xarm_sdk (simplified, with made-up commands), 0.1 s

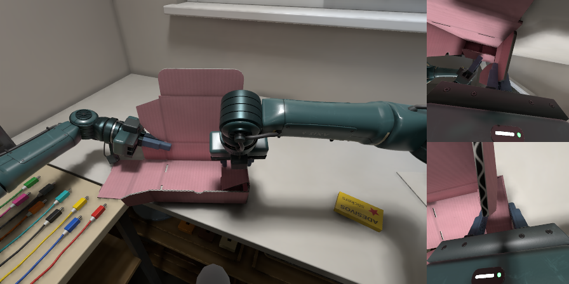R 465 -57 66, 42 -8 -90, -3 -100 7, 47. L 534 126 60, -3 -95 -31, 100 -3 0, 3. Base. Head 0 40. Camera 111 0 423, 77 0 -64, 0 -100 0
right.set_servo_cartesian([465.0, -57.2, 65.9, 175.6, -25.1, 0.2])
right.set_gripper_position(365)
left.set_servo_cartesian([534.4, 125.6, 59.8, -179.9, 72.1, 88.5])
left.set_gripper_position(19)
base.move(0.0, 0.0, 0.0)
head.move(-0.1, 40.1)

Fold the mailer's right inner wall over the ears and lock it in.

right.set_servo_cartesian([472.9, -69.1, 40.2, 170.7, -33.5, 2.9])
right.set_gripper_position(250)
left.set_servo_cartesian([534.0, 123.2, 58.2, -179.8, 71.8, 88.1])
left.set_gripper_position(0)
base.move(0.1, 0.0, 0.0)
